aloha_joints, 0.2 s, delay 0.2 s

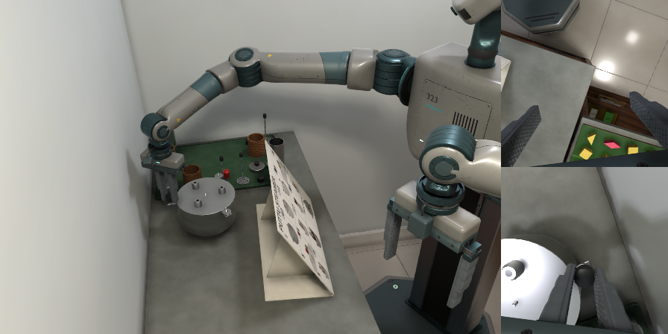R joints 91 53 -110 61 -80 73 -26, 683 -564 130, 0 0 -100, 54 -84 0, 27. L joints 113 47 -95 109 -71 97 -118, 548 251 398, 0 0 -100, 0 100 0, 128. Torso joints 751. Base. Camera 1094 558 1050, -44 -69 -58, -82 57 -5
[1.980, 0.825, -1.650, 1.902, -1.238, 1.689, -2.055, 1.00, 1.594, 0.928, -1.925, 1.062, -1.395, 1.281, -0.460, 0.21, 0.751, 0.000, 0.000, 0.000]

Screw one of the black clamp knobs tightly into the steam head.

[1.979, 0.825, -1.650, 1.902, -1.238, 1.689, -2.055, 1.00, 1.572, 0.933, -1.884, 1.062, -1.417, 1.295, -1.112, 0.30, 0.751, 0.000, 0.000, 0.001]
